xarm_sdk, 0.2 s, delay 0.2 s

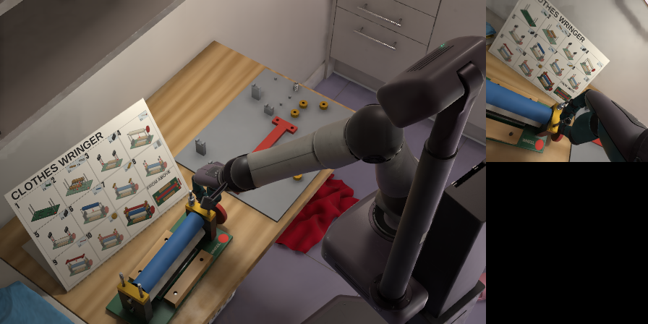R 397 297 175, 2 -1 -100, 99 15 2, 6, tips 15 36 124, 23 56 125, 7 60 125, -10 43 55, -22 42 50. Base. Camera -411 837 1534, 49 -39 -78, -62 -78 0
arm.set_servo_cartesian([397.2, 297.3, 175.5, 178.7, 0.6, 98.9])
arm.set_gripper_position(57)
arm.move_thumb(14.9, 36.2, 123.8)
arm.move_index(23.4, 55.5, 125.1)
arm.move_middle(6.9, 59.8, 125.2)
arm.move_ring(-10.0, 43.3, 55.5)
arm.move_little(-21.8, 41.5, 50.4)
base.move(0.0, 0.0, 0.0)

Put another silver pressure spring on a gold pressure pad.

arm.set_servo_cartesian([397.3, 298.0, 140.9, 178.7, 0.6, 98.9])
arm.set_gripper_position(0)
arm.move_thumb(14.5, 52.4, 117.8)
arm.move_index(22.1, 50.9, 123.5)
arm.move_middle(5.8, 46.7, 119.0)
arm.move_ring(-10.3, 42.7, 55.7)
arm.move_little(-21.1, 40.7, 51.0)
base.move(-0.1, 0.0, 0.0)
